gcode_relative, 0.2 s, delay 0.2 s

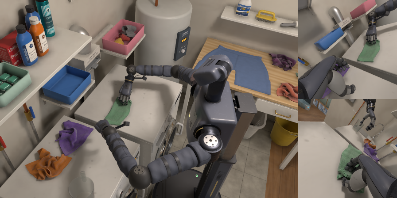R 503 -369 867, 3 13 -99, 24 96 13, 26, tips 15 29 123, 21 69 124, 4 71 124, -13 68 122, -28 70 109. L 572 -5 992, 0 -25 -97, -58 79 -21, 56, tips 15 -11 124, 21 -82 125, 4 -82 125, -13 -82 122, -28 -85 109. Base. Camera 344 934 2224, 1 -70 -71, -100 -7 6

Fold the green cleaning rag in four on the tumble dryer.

T1 G91 G1 X0.7 Y3.0 Z-0.2 A1.1 B-0.3 C0.0 S18.0
T1 M100 (thumb) 0.2 2.7 0.3
T1 M100 (index) 0.0 -0.9 -0.2
T1 M100 (middle) 0.0 -1.6 -0.6
T1 M100 (ring) 0.0 -1.5 0.0
T1 M100 (little) 0.0 -1.5 0.0
T2 G91 G1 X0.0 Y0.0 Z0.0 A0.0 B0.0 C0.0 S55.7
